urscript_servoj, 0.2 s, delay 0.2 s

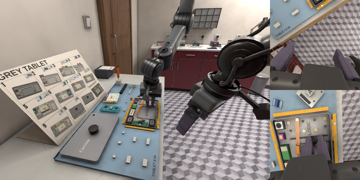R joints 1 6 -64 74 13 -83 145, 223 -28 33, -2 -26 -96, -100 7 1, 14. L joints -57 20 -3 122 -24 -46 -12, 109 213 138, 18 -22 -96, -77 -64 0, 94. Torso joints 727. Base. Camera 254 511 395, 7 -88 -47, -100 -8 -1
servoj([0.0240, 0.1045, -1.1216, 1.2884, 0.2319, -1.4499, 2.5244]) # right
rq_move(217) # right
servoj([-0.9974, 0.3409, -0.0546, 2.1269, -0.4130, -0.8074, -0.2025]) # left
rq_move(1) # left
set_torso([0.727])
set_base([0.000, 0.000, 0.0000])

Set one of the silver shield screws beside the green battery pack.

servoj([0.0246, 0.0984, -1.1211, 1.2733, 0.2317, -1.4406, 2.5245]) # right
rq_move(225) # right
servoj([-0.9979, 0.3410, -0.0547, 2.1267, -0.4120, -0.8070, -0.2032]) # left
set_base([0.000, 0.000, -0.0001])
